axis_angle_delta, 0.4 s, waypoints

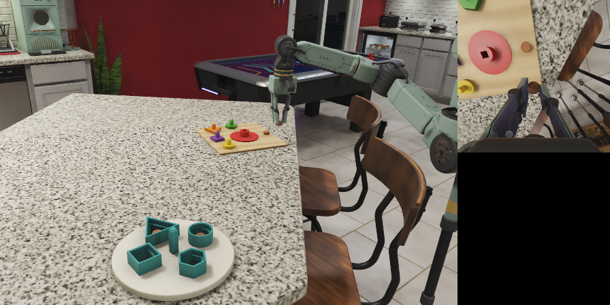R 657 -365 96, 0 0 -100, -98 -21 0, 20. Base. Camera 872 966 514, -3 -92 -38, -100 2 2

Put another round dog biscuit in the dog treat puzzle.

position: 1.1 -1.2 8.5; rotation: -0.43 0.86 0.26 0.1; gripper: 1.9
base: 0.0 0.0 0.0
